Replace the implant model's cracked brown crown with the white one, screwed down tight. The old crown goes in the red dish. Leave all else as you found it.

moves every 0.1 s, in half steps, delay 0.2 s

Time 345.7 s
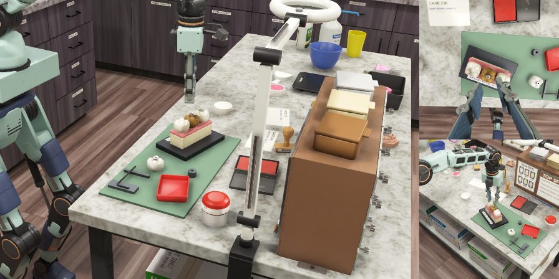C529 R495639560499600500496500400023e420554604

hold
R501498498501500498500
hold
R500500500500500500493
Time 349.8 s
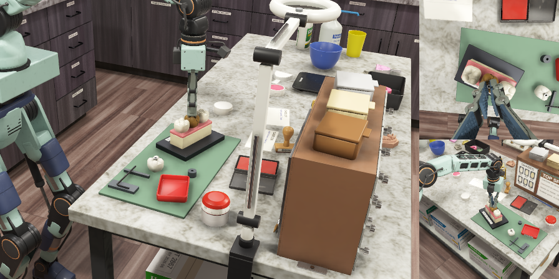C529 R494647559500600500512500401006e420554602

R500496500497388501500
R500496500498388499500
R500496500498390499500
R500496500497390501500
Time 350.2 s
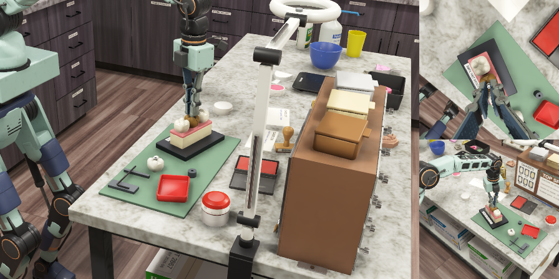C529 R494647559500600500573500431006e419554599

R500496500497388501500
R500496500499388502500
R498496499499388502500
R498496499498390499500
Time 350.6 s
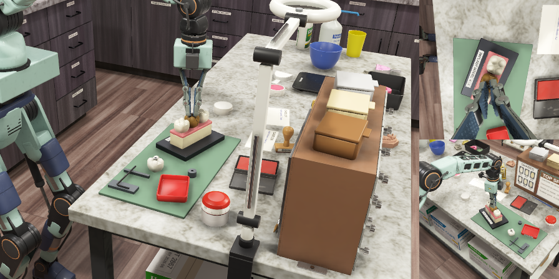C529 R494647559500600500600500507006e417553595

R498496499498390499500
R498496499497390501500
R498496499497390501500
R498496499497390501500
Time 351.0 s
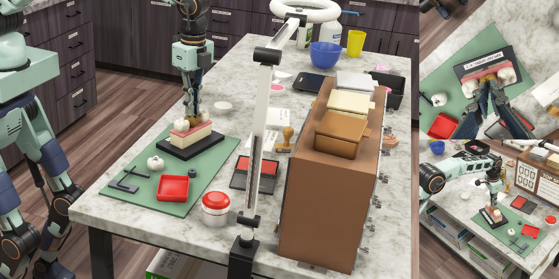C529 R494647559501600500554499584006e414553589

R498496499497390501500
R498496499497388501500
R498496499497388501500
R498496499497390501500
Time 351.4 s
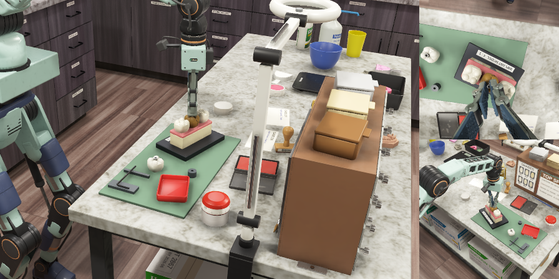C529 R494647560501600500485500599006e413553585

R498496499497390501500
R499496497496388500500
R499496497496388499500
R499498497498388499500e488510471
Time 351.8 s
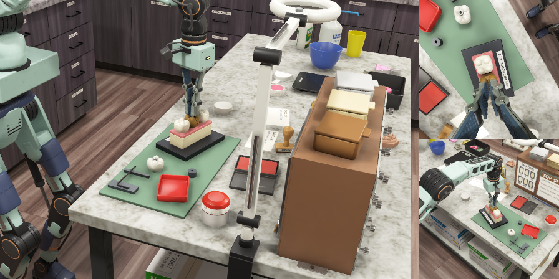C529 R494647560500600501412500547006e411555580

R499498497497394501500
R499498497497408501500
R499498497498428499500
R499498497498460499500
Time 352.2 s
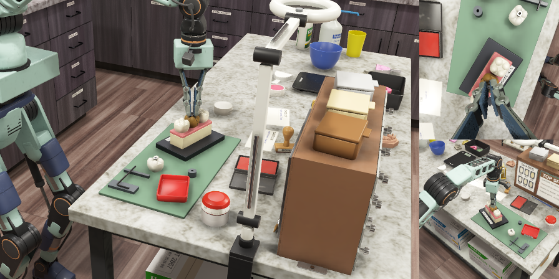C529 R494647560500600500403500477006e410557575

hold
R499498497500498500500
hold
hold
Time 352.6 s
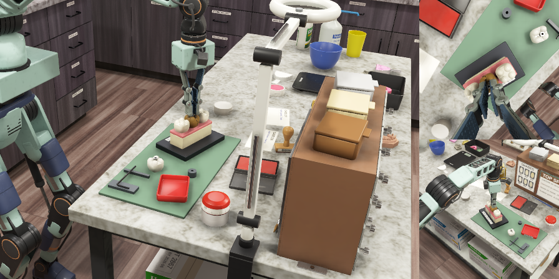C529 R494647560500600500416500446006e409558573

R500500500500500500500
hold
hold
hold
R500500500500500500500
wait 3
R500500500500504500515
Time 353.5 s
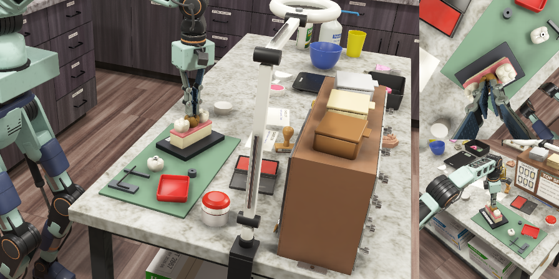C529 R494647560500600501417501445006e409558573

R500498500500520500500
R499498497500542500500
R500498500500572500500
R500500500502598501500
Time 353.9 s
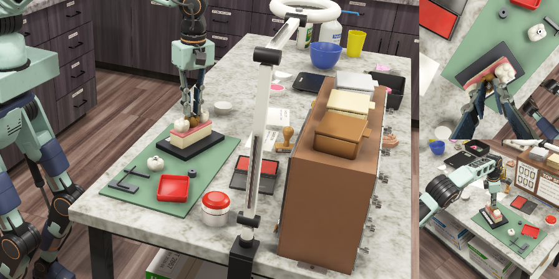C529 R494647559500600500409500458022e409557574

R499500502503608499500
R500500500503612499500
R499500502503612499500
R500500500503610499500
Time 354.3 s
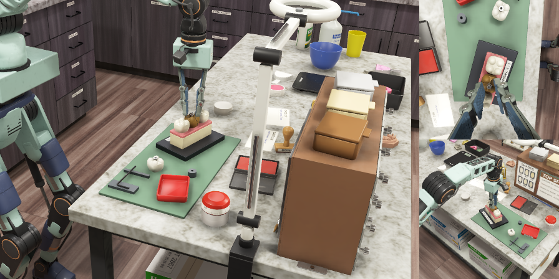C529 R494647559500600500406500534022e411555579

R500500500502610501500
R500498500502610501500
R502500501502612501500
R500500500501612498500
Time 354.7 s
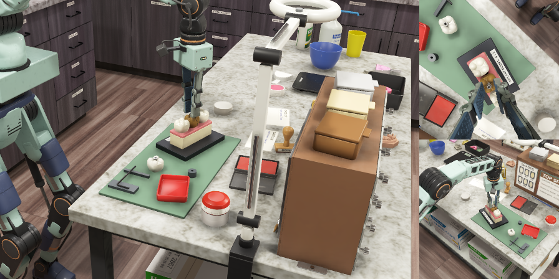C529 R494647559500600500451500587022e412554583

R500500500501612498500
R500500500503612499500
R500500500503612499500
R500500500503610499500
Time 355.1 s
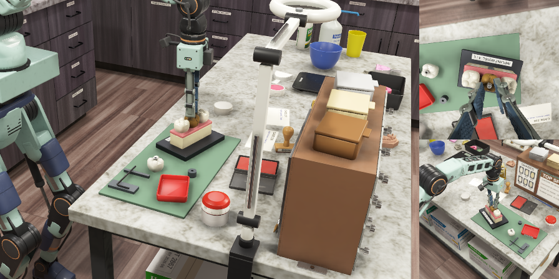C529 R494647559501600500533500595022e414553588

R499498502503610499500
R500500500503612499500
R500502500502612501500
R500502500502610501500
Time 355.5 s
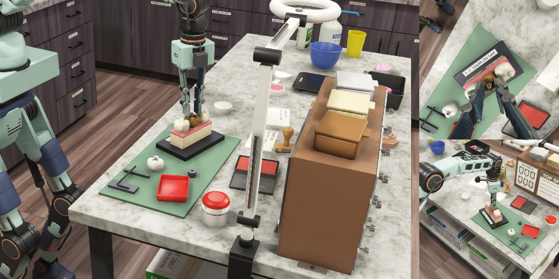C529 R494646559501600500592499540022e416552592

R500500500503610499500
R500498500503610499500
R500500500503612499500
R502502501500612500500
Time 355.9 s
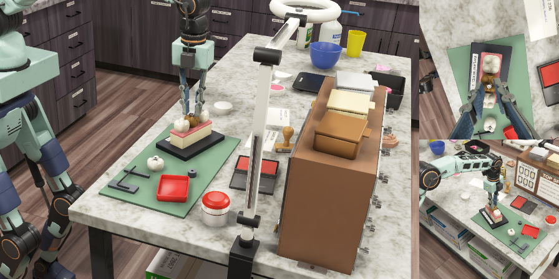C529 R494647559500600500591500460022e418553597

R500502500500612500500
R500500500503606499500
R498500499503584499500
R500500500500554500478
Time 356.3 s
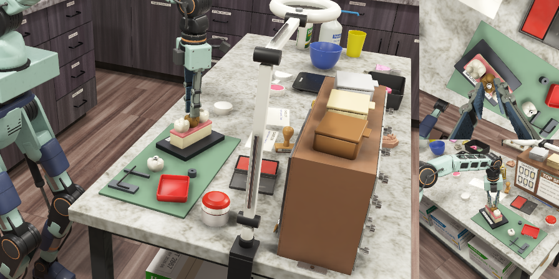C529 R494647559500600500531500405022e420554602

R499500502500516500500
R500500500500482500500
R501498498500440500500
R500498500497406501500
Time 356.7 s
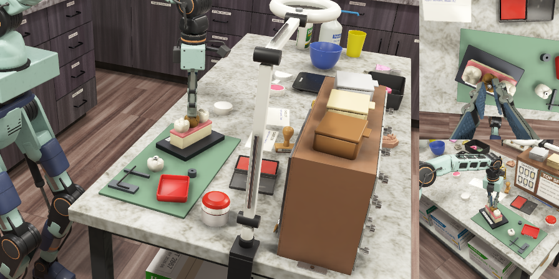C529 R494647560500600500502500400010e421555604

R500498500497390501500
R500498500497390501500
R500498500498390499500
R500498500498388499500
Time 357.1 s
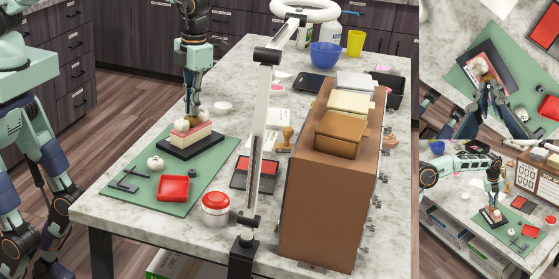C529 R494647559500600500565500424006e420554601

R500498500499388502500e488498471
R500498500497388501500
R499498502498390499500
R499498502499390502500
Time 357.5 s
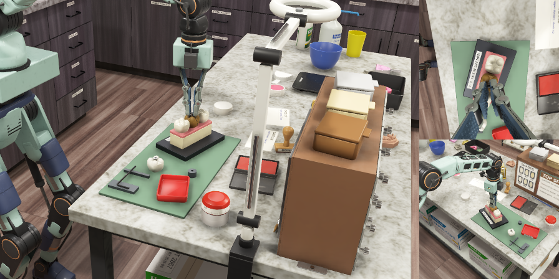C529 R494647559500600500600500497006e417553596

R499498502499390502500
R497498501497390501500
R498498499497390501500
R498498499497390501500
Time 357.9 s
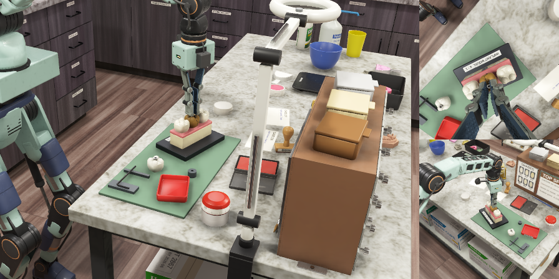C529 R494647559500600500570500571006e415553591

R498498499499390502500
R498498499497388501500
R498498499497388501500
R498498499497390501500
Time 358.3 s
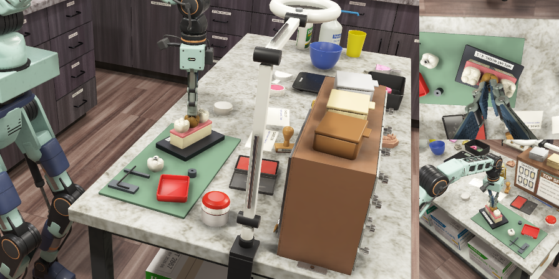C529 R494647560501600500495500600006e413553586

R498498499497390501500
R498498499497388501500
R499498497497390501500
R499498497497390501500
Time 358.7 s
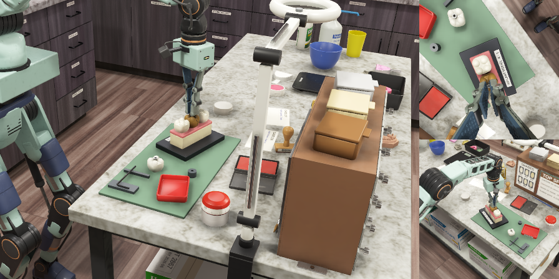C529 R494647560500600501417500555006e411555581

R499500497496390499500
R499500497496392499500e489508474
R499500497498408499500
R499500497499428502500
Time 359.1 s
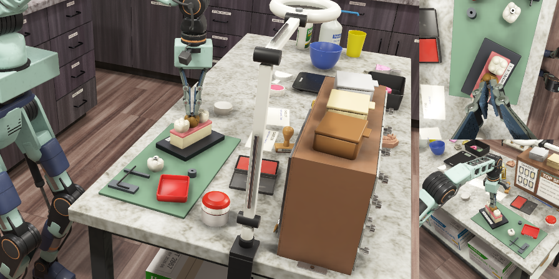C529 R494647560500600500403500477006e410556576

R499500497498460499500
R499500497500486500500
hold
hold
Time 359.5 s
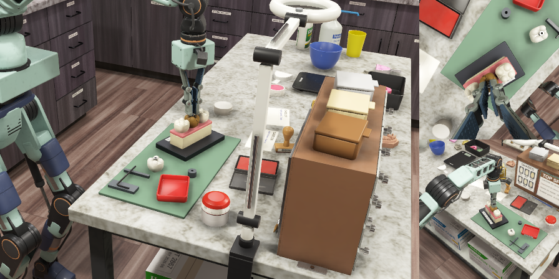C529 R494647560501600500416501445006e409558574

R499500497498520499515
R499500497500542500500
R499500497500574500500
R499500497502600501500
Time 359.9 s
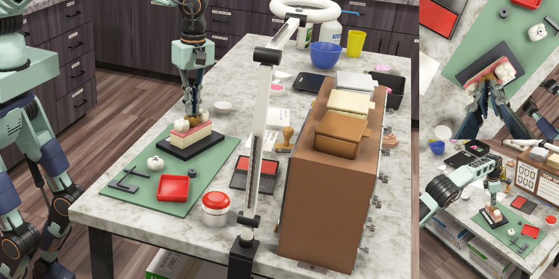C529 R494647560501600500412501453006e409557574

R499500497502612501500
R499500497503614499500
R501500503501614498500
R501500503502612501500
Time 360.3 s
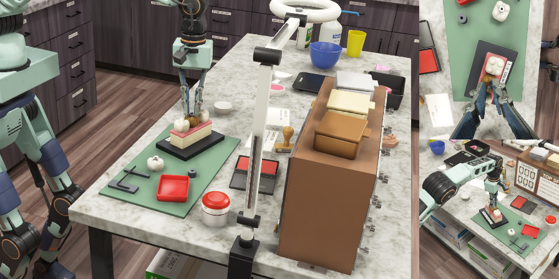C529 R494647559500600500403500523020e410556577

R501498503502612501500
R500500500503612499500
R500500500503610499500
R500500500503610499500
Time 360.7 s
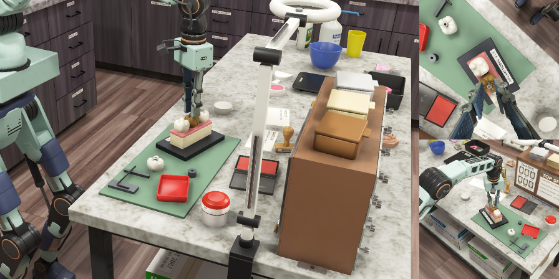C529 R494646559500600500452500588021e412554583

R502500501502612501500
R500500500502612501500
R500500500503612499500
R500500500501612498500
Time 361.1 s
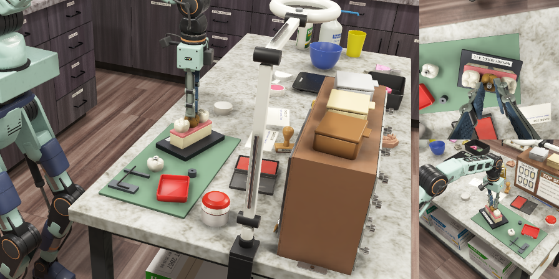C529 R494646559500600500533500595021e414553587

R499500502502612501500
R499500502502610501500
R501500498503610499500
R500500500501610498500
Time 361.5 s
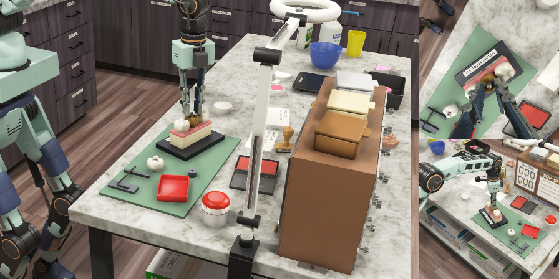C529 R494647560500600500595500530021e416553594

R500500500503612499500
R500500500503612499500
R500500500502610501500
R499502502502612501500
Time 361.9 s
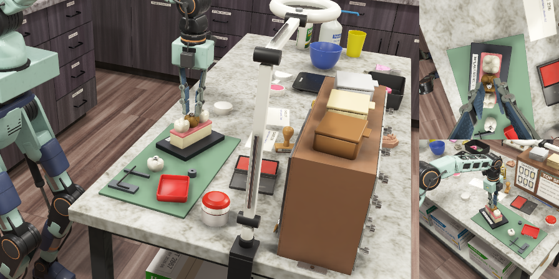C529 R494646559501600501591500459021e418553597

R502502501501610498500
R500500500501606498500
R500500500502584501500
R500500500502554501478
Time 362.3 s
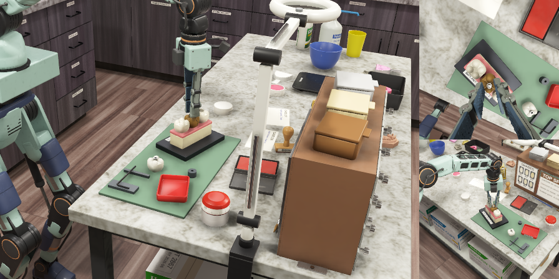C529 R494647559501600500531500405021e420554602

R500500500500516500500
R498500499498482499500
R500500500498440499500
R500500500499406502500
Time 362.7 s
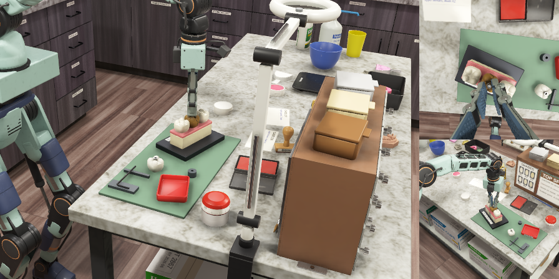C529 R494647559500600500502500400007e421555604

R500500500499390502500
R500500500497388501500
R500500500498388499500
R500500500498388499500
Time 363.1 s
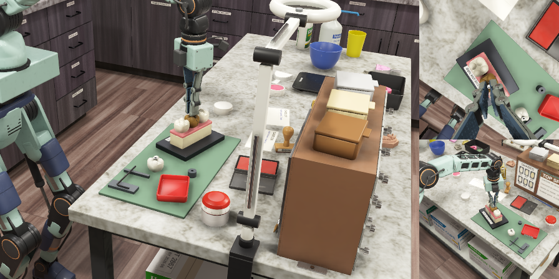C529 R494647559500600500565500424006e420554601

R500500500497390501500e486496471
R500500500497390501500
R500500500499388502500
R500500500499390502500
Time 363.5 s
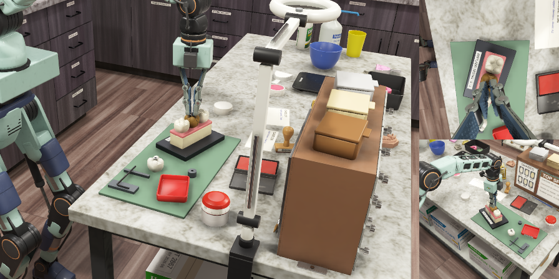C529 R494647559500600499600500507006e416553594

R500500500499390502500
R498500499497390501500
R498500499497390501500
R498500499497388501500
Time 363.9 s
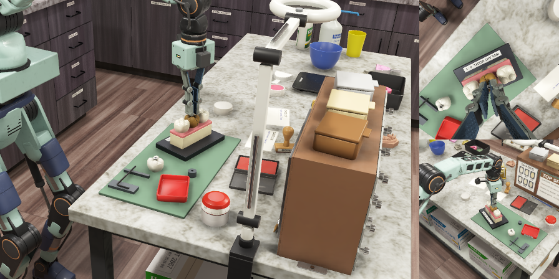C529 R494647560500600500563500578006e415553590

R498500499499390502500
R498500499499390502500
R498500499497390501500
R498500499497390501500
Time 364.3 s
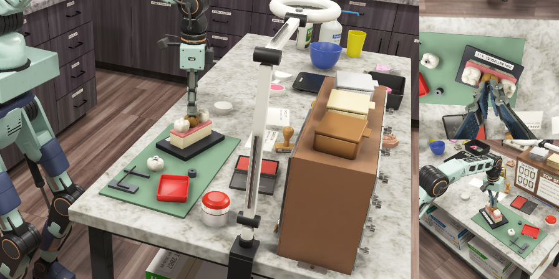C529 R494647560500600500485500599006e413554585

R498500499497388501500
R498500499497388501500
R498500499497390501500
R498500499497390501500
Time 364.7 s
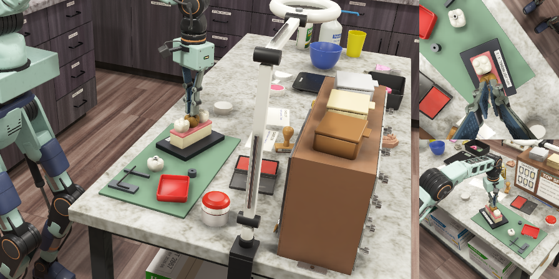C529 R494646560500600500423500563006e411554582

R498500499497390501500
R498500499497392501500
R498500499499408502500
R498500499499428502500
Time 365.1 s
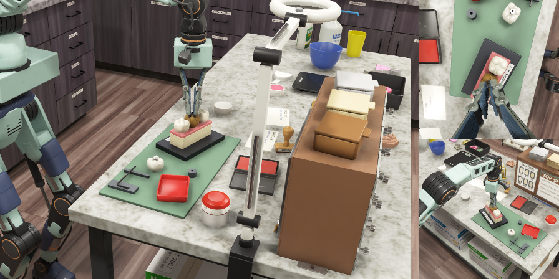C529 R494646560501600500401501487006e410556577

R498500499500458500500
hold
hold
hold
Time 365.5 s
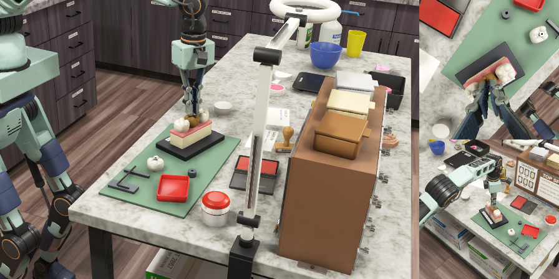C529 R494646560501600500416501446006e409557574

R498500499500520500516
R498500499500542500500
R498500499500574500500
R502500501503598499500
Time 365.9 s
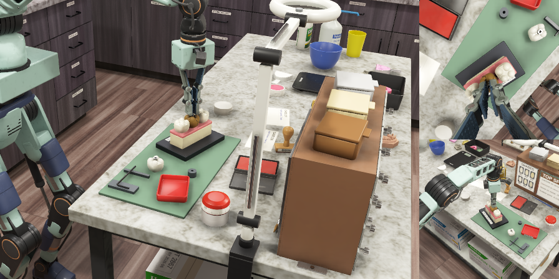C529 R494646560501600500411501453008e409557574

R504500501503610499500
R502500501502612501500
R500498500502612501500
R500498500503610499500
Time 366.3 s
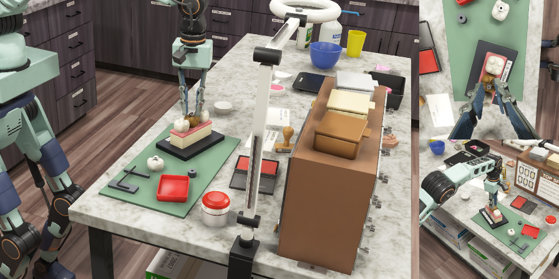C529 R494647559500600500403500524022e410555578

R500500500503610499500
R499502502503612499500e507494516
R502500501503610499500
R500500500502612501500
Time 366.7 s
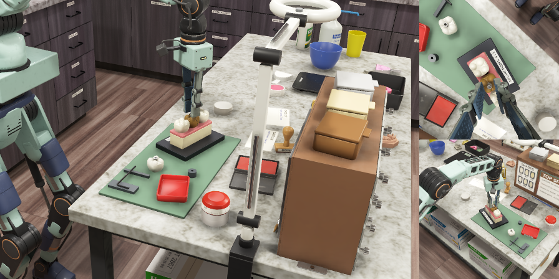C529 R494646559500600501452500588022e412554583

R500500500502612501500
R500500500501612498500
R500498500501612498500
R500498500503612499500
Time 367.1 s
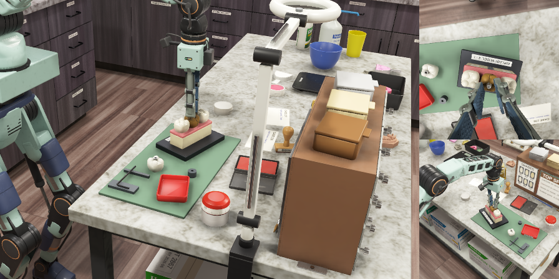C529 R494647559500600500542500591022e414553588

R500502500503610499500
R500502500502610501500
R499500502503610499500
R500500500503612499500
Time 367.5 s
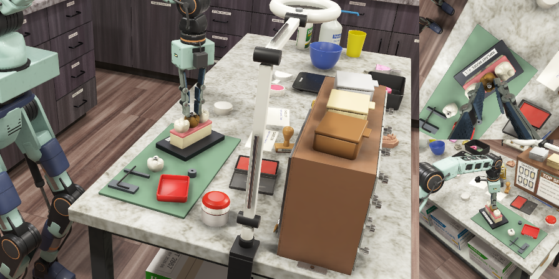C529 R494646559500600500595500530022e416553593

R500500500503612499500
R500500500502610501500
R500500500502610501500
R500500500501612498500
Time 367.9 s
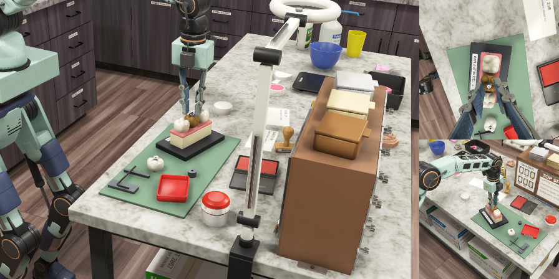C529 R494646559500600500586500450022e418553598

R500502500501612498500
R500500500503606499500
R500500500502582501500
R500500500500554500478
